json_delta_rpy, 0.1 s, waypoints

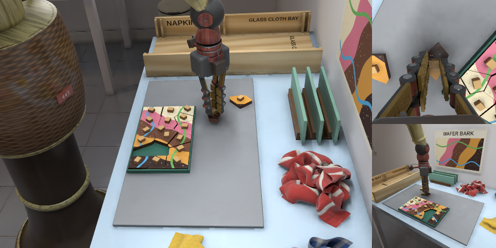R 560 181 55, 0 0 -100, -49 -87 0, 17. Camera 970 -654 768, -40 66 -64, 89 45 -9

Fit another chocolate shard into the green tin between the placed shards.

{"arm": {"position": {"x": -7.3, "y": -11.9, "z": 18.3}, "rotation": {"roll": -0.1, "pitch": 0.0, "yaw": -5.0}, "grip": 0.11}}
